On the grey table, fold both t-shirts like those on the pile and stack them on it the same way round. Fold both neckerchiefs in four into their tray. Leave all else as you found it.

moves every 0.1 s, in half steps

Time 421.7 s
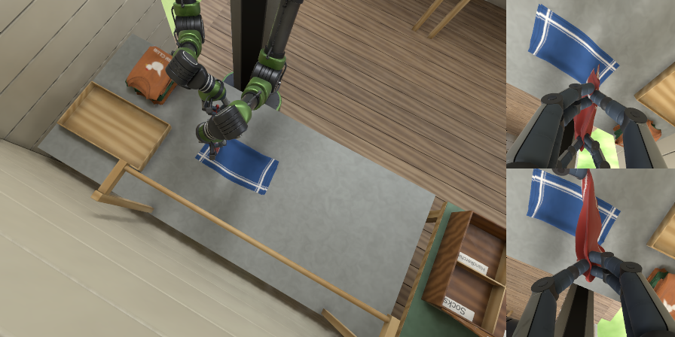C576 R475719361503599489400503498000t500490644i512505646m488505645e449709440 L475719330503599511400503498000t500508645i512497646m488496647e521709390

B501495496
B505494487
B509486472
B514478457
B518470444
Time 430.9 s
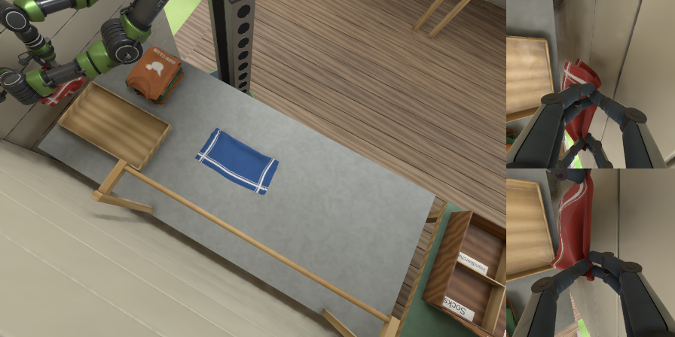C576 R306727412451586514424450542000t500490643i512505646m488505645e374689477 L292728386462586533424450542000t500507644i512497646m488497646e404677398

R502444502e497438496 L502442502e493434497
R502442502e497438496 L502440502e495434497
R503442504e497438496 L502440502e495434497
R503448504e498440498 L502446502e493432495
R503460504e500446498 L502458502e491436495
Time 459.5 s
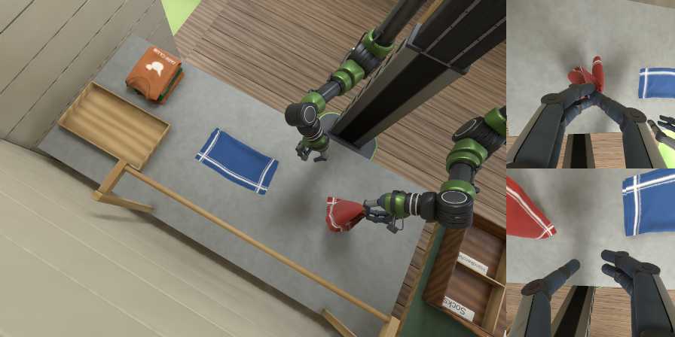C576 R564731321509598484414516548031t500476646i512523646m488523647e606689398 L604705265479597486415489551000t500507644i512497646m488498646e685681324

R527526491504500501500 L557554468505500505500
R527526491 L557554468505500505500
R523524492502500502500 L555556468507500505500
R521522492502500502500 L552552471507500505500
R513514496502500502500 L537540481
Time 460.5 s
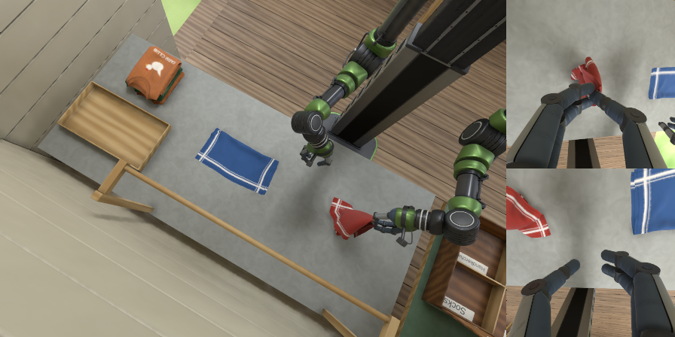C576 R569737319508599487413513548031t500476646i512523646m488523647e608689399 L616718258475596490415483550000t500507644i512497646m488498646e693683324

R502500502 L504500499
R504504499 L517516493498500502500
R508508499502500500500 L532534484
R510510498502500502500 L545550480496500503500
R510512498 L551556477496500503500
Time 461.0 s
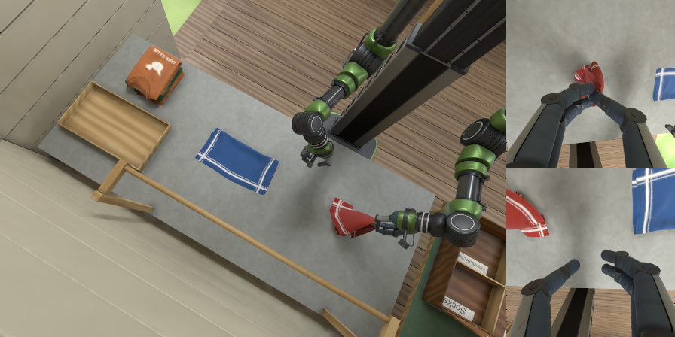C576 R570738318508599488413513548031t500476646i512523646m488523647e608689398 L620723256474596489415483550000t500507644i512497646m488498646e695684325

R508512501502500502500 L551560477496500503500
R506512501 L551560477494498503500
R506510501502500502500 L551562479
R506508501 L552562481494498503500
R506508501502500502500 L552562481
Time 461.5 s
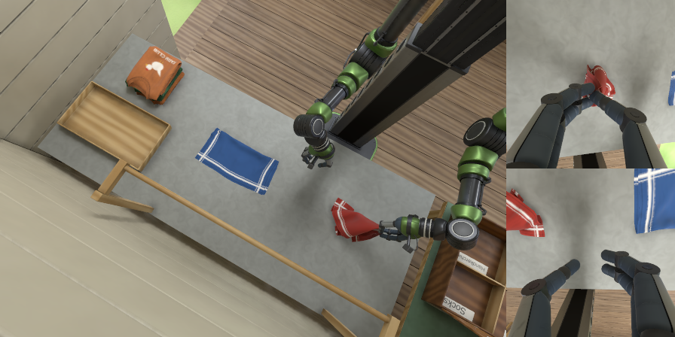C576 R571741318507599489413511548031t500476646i512523646m488523647e609690399 L629735251473595486415483550000t500507644i512497646m488498646e699685326

R506508499 L552564483496500503500
R508510499502500502500 L550564483494500503500
R508510499 L550564483
R508510499502500502500 L550564481492498501500
R508508501502500502500 L548564484492498501500
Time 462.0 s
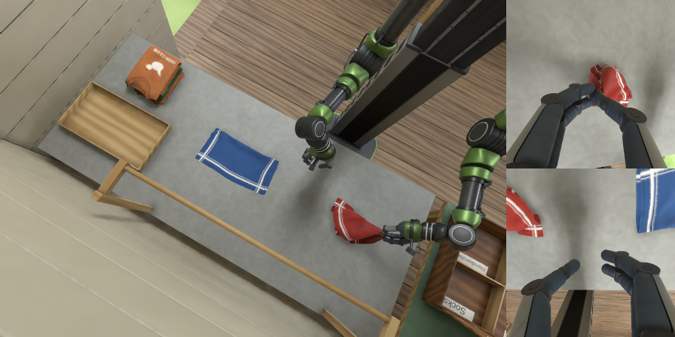C576 R572743318506599490413510548031t500476646i512523646m488523647e609690399 L639747247471594483415483551000t500507644i512497646m488498646e702686327

R506508501 L548566484492498501500
R506508501502500502500 L546566484492498501500
R506508501502500502500 L546566484492498501500
R508508499 L546564484490498502500
R508508499502498502500 L548564484490498502500
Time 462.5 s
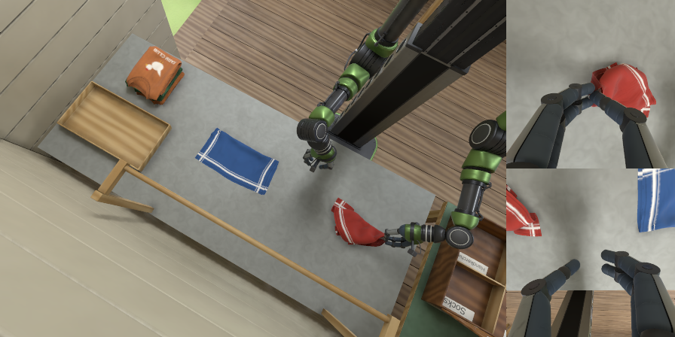C576 R573744318505600492413508549031t500476646i512523646m488523647e609690398 L647760244470593478415485550000t500507644i512497646m488498646e704686326

R508510499502498502500 L548564484490500502500
R508508499503500504500 L550564483490500500500
R508508499 L550562483490500500500
R508508499503500504500 L550556485489498498500
R508508499 L546550486491498495500
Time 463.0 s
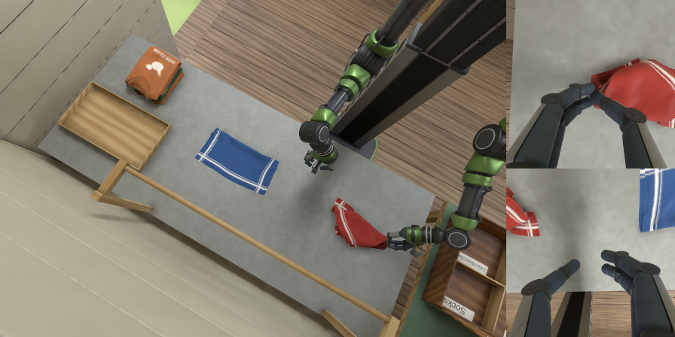C576 R575746317503600494413506548031t500476646i512523646m488523647e610690398 L657772240470591472415488551000t500507644i512497645m488498646e706685322

R508506497 L539542491491498495500
L531532493
hold
R502500502 L512508498498500498500
hold
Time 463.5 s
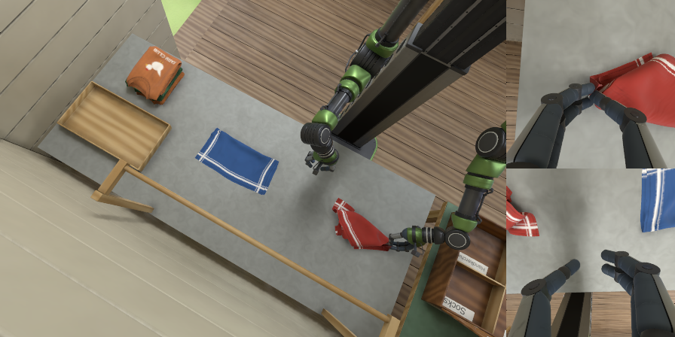C576 R576747316503600494413505548031t500476646i512523646m488523647e610690398 L662778238472591469414491551000t500507644i512497645m488498646e707684320

hold
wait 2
R500502502
R500508502e497510496 L500496502e501512506
R500518502e497520496 Le502524512
R500528502e498530498 Le503538520
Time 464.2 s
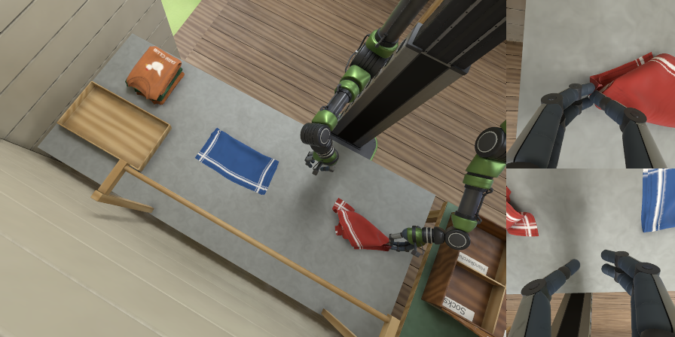C576 R576748316503600494412505548031t500476646i512523646m488523647e610691398 L662778238472591469414491551000t500507644i512497645m488498646e707685320

R500534502e498538498 Le504546522
R500542502e498544498 Le504554524
R500548502e498550498 Le504560526
R500552502e498554498 Le504564524
R500554502e500556498 Le504564522
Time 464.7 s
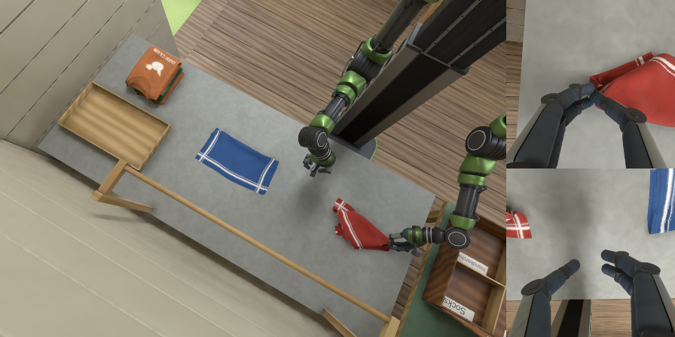C576 R576757317503600494413505548031t500476646i512523646m488523647e610699398 L662777238472591469414491551000t500507644i512497645m488498646e708695325

R500556502e500558498 L500498502e503564520
R500554502e500556498 Le503562518
R500552502e500554498 Le502560514
R500548502e500550498 L500500502e502554512
R500542502e500542498 Le501546508
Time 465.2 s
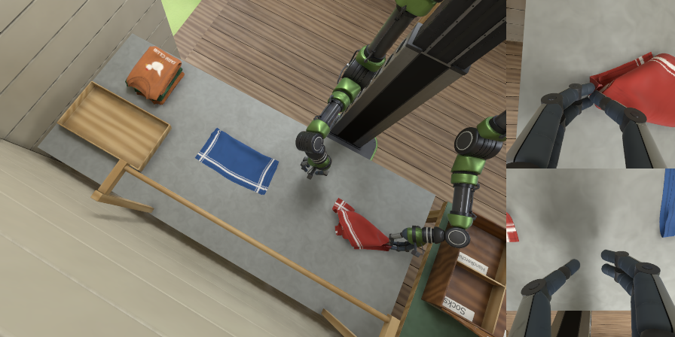C576 R576767317503600494413505548031t500476646i512523646m488523647e610710398 L662778238472591469414491551000t500507644i512497645m488498646e709707329

R500534502e500534498 Le501536506
R500524502e500524498 L500500502
R500514502e500516498
hold
hold
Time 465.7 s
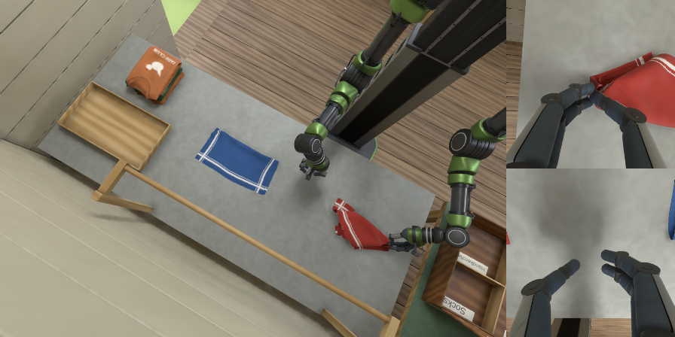C576 R576772317503600494413505548031t500476646i512523646m488523647e610715398 L662778238472591469414491551000t500507644i512497645m488498646e709712330

hold
hold
R511498492500500502500t500504500i500496500m500496500
R521498482502500502500t500506498i500496499m500496499
R537496467t500503500i500497500m500497500
R549496455504500501500t500505498i500497499m500497499
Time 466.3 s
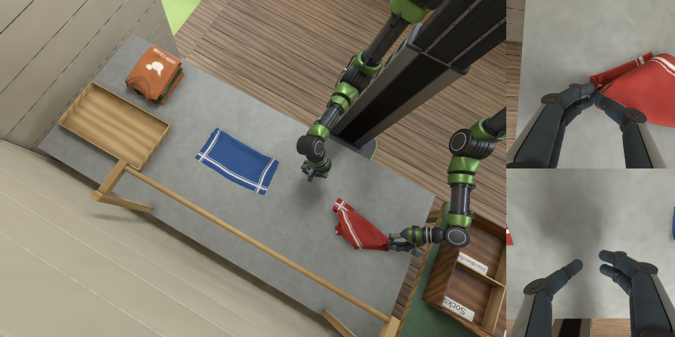C576 R578772314502600495412504548023t500480645i512520646m488520646e610715397 L662778238472591469414491551000t500507644i512497645m488498646e709712330

R562494445t500510497i500492498m500492498
R570496437504500501500t500501500i500499500m500499500
R576496434504500501500t500504499i500497499m500497499
R578496432505500503500t500494502i500503501m500503501
R580496434505500503500i500503501m500503501 L500498502
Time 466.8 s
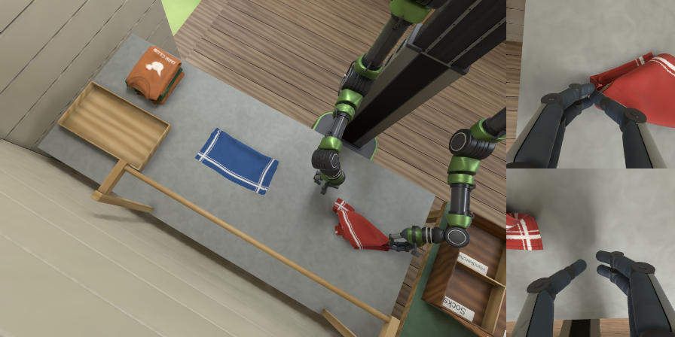C576 R591771303501600498412502548014t500485644i512516645m488516645e610714391 L662778238472591469414491551000t500507644i512497645m488498646e709712330

R580498434
R580504434
R578508436502500500500
R573516439
R566518444
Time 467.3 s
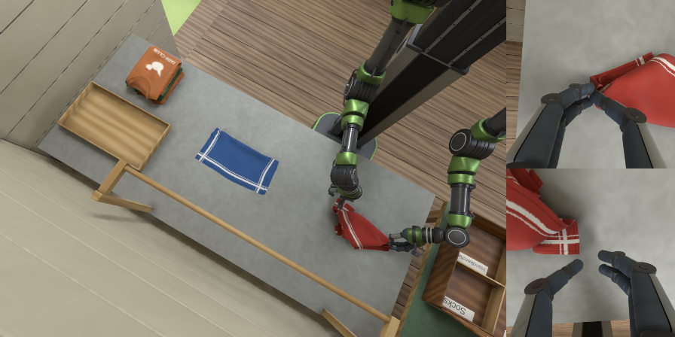C576 R606772290499600501412499548021t500480645i512519646m488519646e611711382 L662778238472591469414491551000t500507644i512497645m488498646e709712330

R555520456
R543516466
R527510481
R515504491
hold
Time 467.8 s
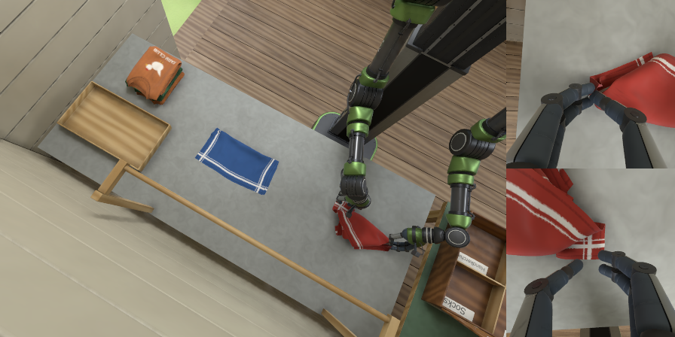C576 R614775283500600501412499548022t500480645i512519646m488519646e612710376 L662778238472591469414491551000t500507644i512497645m488498646e709712330

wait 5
R498500502
hold
hold
R498498502
hold
hold
R498506502
R498514502498500500500
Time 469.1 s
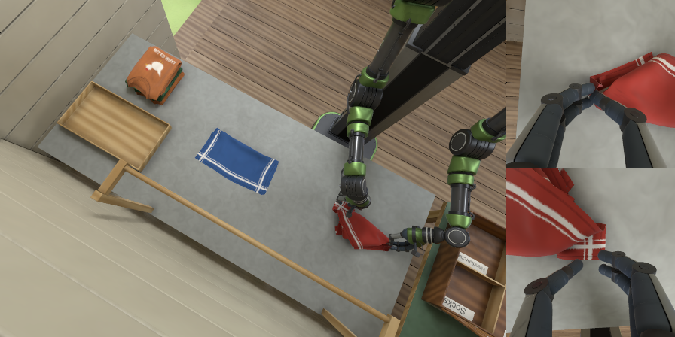C576 R613776283500600501412499548022t500480645i512519646m488519646e612709376 L662778238472591469414491551000t500507644i512497645m488498646e709712330

R498522500
R496524501
R496526501
R496524501
R498518500
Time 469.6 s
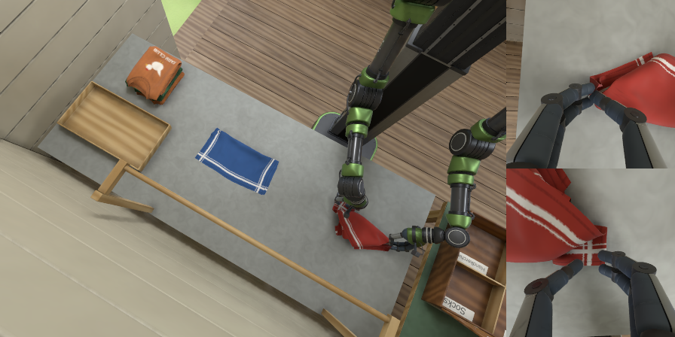C576 R613780283500600500412500548022t500480645i512519646m488519646e612709375 L662778238472591469414491551000t500507644i512497645m488498646e709712330

hold
hold
hold
hold
R501500504
R501508504
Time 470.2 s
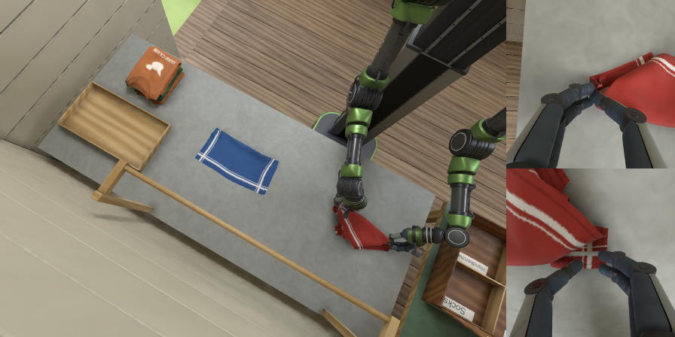C576 R613782282500600500412500548022t500480645i512519646m488519646e612709375 L662778238472591469414491551000t500507644i512497645m488498646e709712330

R500516502
R500518502
R500514502
R498512502
R499510504t500499501
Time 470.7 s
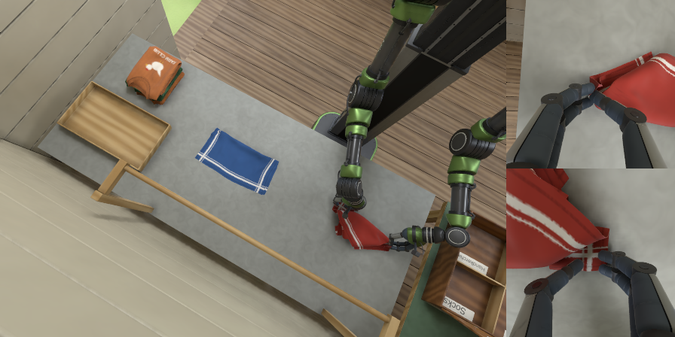C576 R613783282500600500412500548021t500481645i512519646m488519646e612709374 L662778238472591469414491551000t500507644i512497645m488498646e709712330

R499508504i500500501m500500501
R499506504t500501500i500499500m500499500
Rt500504499i500496499m500496499
R499506504500500500500i500497499m500497499
Rt500502500
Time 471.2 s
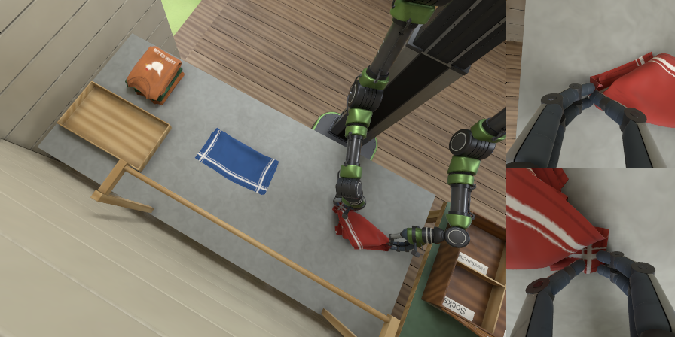C576 R613784282500600500412500548015t500484644i512516645m488516645e612709374 L662778238472591469414491551000t500507644i512497645m488498646e709712330

hold
Rt500499501i500501501m500501501
Rt500498501
Rt500500501i500499500m500500501
Rt500508497i500493498m500494498
Rt500517492i500487495m500487495
Rt500521489i500483493m500483493
Rt500515492i500487495
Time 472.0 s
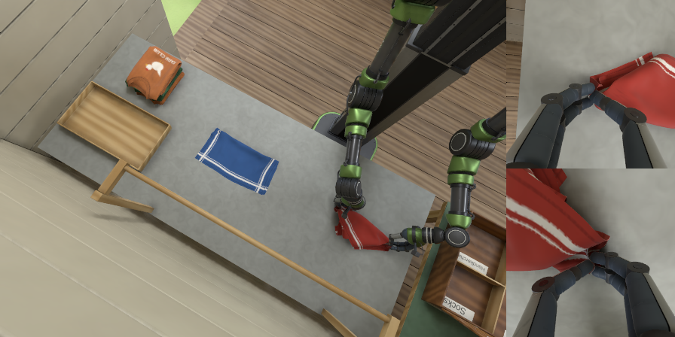C576 R613784282500600500412500548000t500496639i512507642m488507642e612709374 L662778238472591469414491551000t500507644i512497645m488498646e709712330

R500500502t500511495m500490496
R500502502i500490496
R500504502i500489496m500490496
R500506502t500511495m500489496
hold
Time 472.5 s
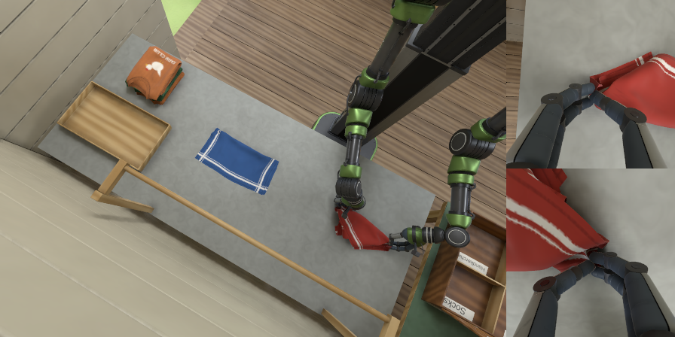C576 R613784282500600499412500548000t500496640i512507643m488506643e612709374 L662778238472591469414491551000t500507644i512497645m488498646e709712330

Rt500512494
R500504502i500488495m500489495
hold
hold
hold
R501504504
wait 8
R499492504
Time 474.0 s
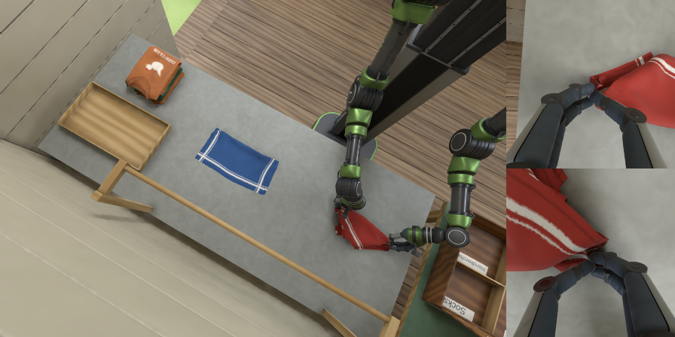C576 R613784282500600499412500548000t500496640i512507643m488506643e612709374 L662778238472591469414491551000t500507644i512497645m488498646e709712330

R497486507
R495480509m500488495
R496474511
R494472511t500513493i500488495
R494470511
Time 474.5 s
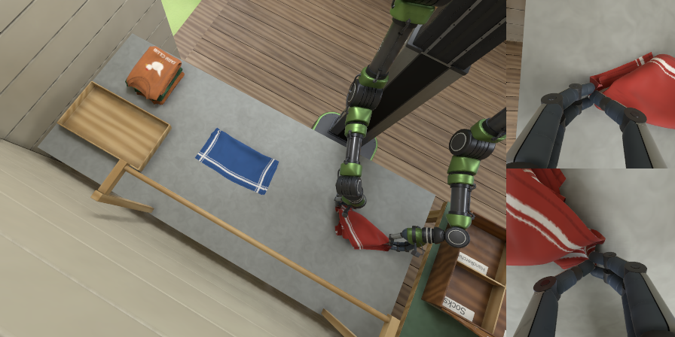C576 R612781284500600500412500548000t500496640i512506644m488506643e612710376 L662778238472591469414491551000t500507644i512497645m488498646e709712330

R493470509
R493472509i500488494
R493472509
R494474511
R495480509
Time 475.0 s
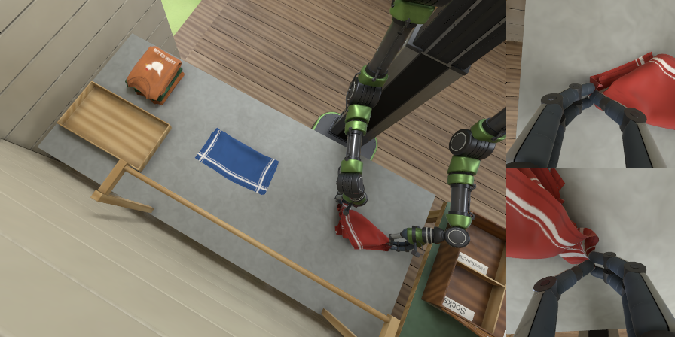C576 R611776285500600500412500548000t500496640i512506644m488506644e612710378 L662778238472591469414491551000t500507644i512497645m488498646e709712330

hold
hold
hold
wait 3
R495490505 L498492502
R489482506498500500500 L497484505500500498500
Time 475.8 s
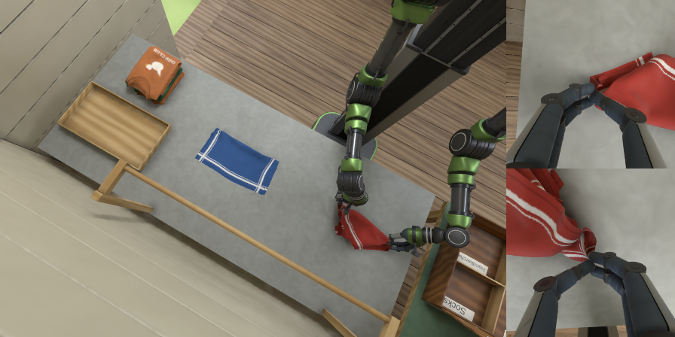C576 R611774286500600500412500548000t500496640i512506644m488506644e612711379 L662778238472591469414491551000t500507644i512497645m488498646e709712330

R479470510 L493472505502500498500
R472462513496500503500 L491462506501500496500
R466452514496500503500 L487452506503500495500
R460444515494500503500 L487446506503502493500
R458440513494500503500 L485440507503502493500
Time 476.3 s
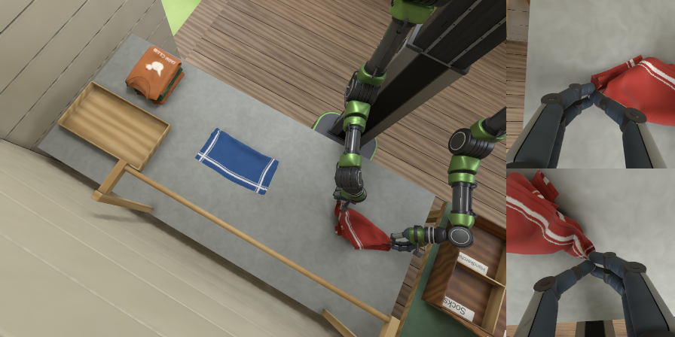C576 R605767287499600497412500548000t500496640i512506644m488506644e611711381 L660771239475592470414493551000t500507644i512497645m488498646e708713331

R457438511494500503500 L483438505503500493500
R457438509495500505500 L481436505503500493500
R457436507495500505500 L481436505503500493500
R459436507495500505500 L480434503503500495500
R458436505494502503500 L478434504
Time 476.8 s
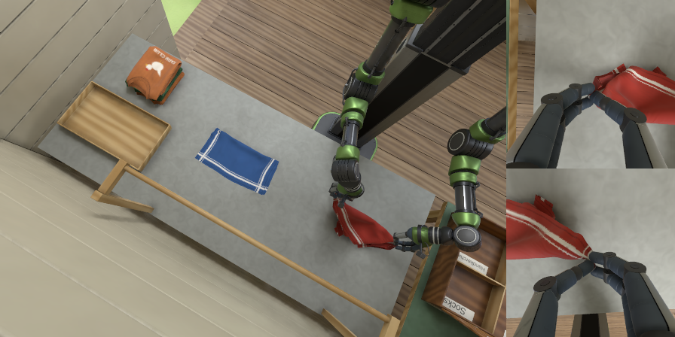C576 R597755289496600494412500548000t500496640i512506644m488506644e610711383 L657759240478594472414495551000t500507644i512497645m488498646e707712330

R458436503492502503500 L478432504501500496500
R457436499492502503500 L476432504
R455436498493502505500 L474432504499500496500
R457436495493502505500 L474430502499500496500
R457436495493502505500 L474428500499500496500
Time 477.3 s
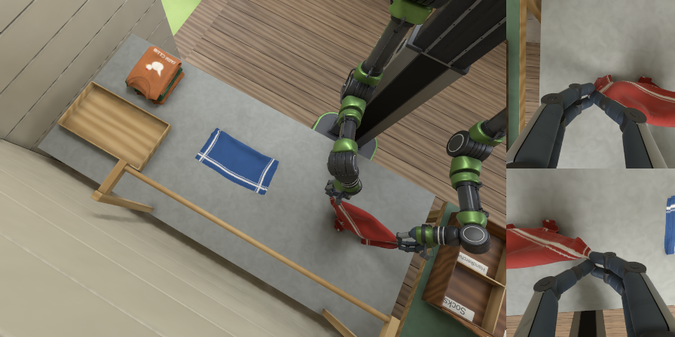C576 R589743288494599489413500549000t500496640i512506644m488506644e607711381 L652747240481594473414497551000t500507644i512497645m488498646e705711327

R458436493492502503500 L474428500
R458436491492502503500 L472430501501500496500
R458436491492502503500 L474428500
R462436490493502505500 L473428498501500496500
R463434488493502505500 L473428498
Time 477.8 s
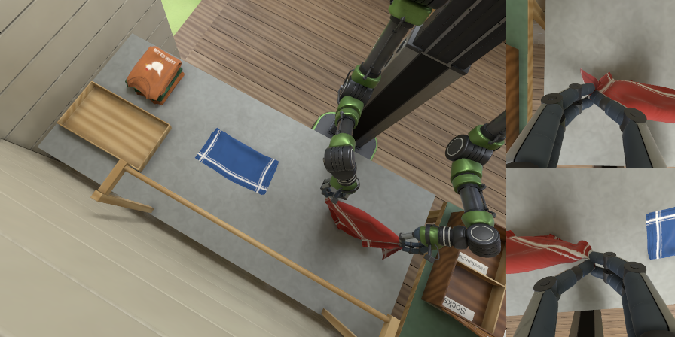C576 R580731286491598484414500550000t500496640i512506644m488506644e603709377 L647733240483595473414499551000t500507644i512497645m488498646e701709322

R465434488493502505500 L475428496
R467432485493502505500 L475430496498500500500
R467434485493500505500 L475428496
R467434485491500506500 L477430496
R467432485491500506500 L477428494498500500500
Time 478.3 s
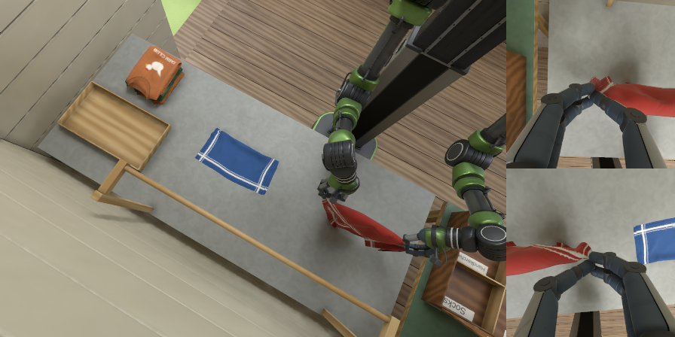C576 R574719283488597479414500551000t500496640i512506644m488506644e599706372 L642720238484595472414500551000t500507644i512497645m488498646e697706316

R469432485491500506500 L477430494498500500500
R471432483491500506500 L476428492496502501500
R470434481491500506500 L476430492
R473436482493500505500 L478432492
R477440482492500503500 L480438491498500502500
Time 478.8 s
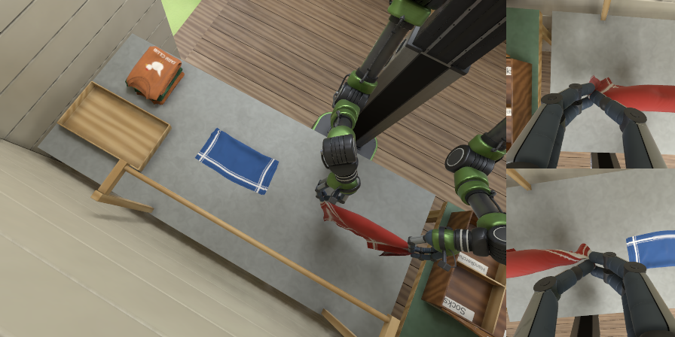C576 R568706279484595473414500551000t500496640i512506644m488506644e595702366 L637707236483594471414501552000t500507644i512497645m488498646e693701309

R481450485494500503500 L483448493
R486460488494500503500 L487460496
Rm500488494 L491474497
R498486498
hold
